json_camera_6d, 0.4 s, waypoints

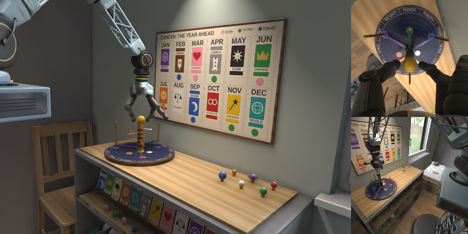R -170 3 1279, -4 99 17, 98 1 21, 46, tips 0 -35 176, 30 122 160, 0 34 178, -30 120 161. Camera 1301, 5 -99 -16
{"arm": {"position": [-0.170, 0.003, 1.279], "rotation": [-0.201, -0.171, 0.965, 0.979, 0.010, 0.205], "gripper": 0.046, "thumb": [0.000, -0.035, 0.176], "index": [0.030, 0.122, 0.160], "middle": [0.000, 0.034, 0.178], "ring": [-0.030, 0.120, 0.161]}}

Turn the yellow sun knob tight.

{"arm": {"position": [-0.170, 0.003, 1.279], "rotation": [-0.864, -0.125, 0.488, 0.501, -0.114, 0.858], "gripper": 0.047, "thumb": [0.000, -0.035, 0.176], "index": [0.030, 0.125, 0.157], "middle": [0.000, 0.034, 0.179], "ring": [-0.030, 0.123, 0.158]}}
